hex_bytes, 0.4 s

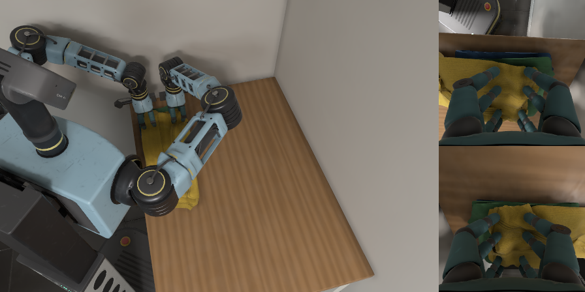R -155 967 823, -3 100 -1, 28 0 -96, 37, tips 19 -27 131, 19 26 131, -19 26 131, -19 -27 131. L -260 966 796, 4 100 1, -28 0 96, 37, tips 19 27 131, 19 -27 131, -19 -26 131, -19 27 132. Base. Camera 1033, 0 82 57, 100 -1 0

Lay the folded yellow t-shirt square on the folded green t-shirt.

7FB7F1841800800800AC28008008008008008008008008008008008007FC81A84D800800800A9A8008008008008008008008008008007F87F4800800800
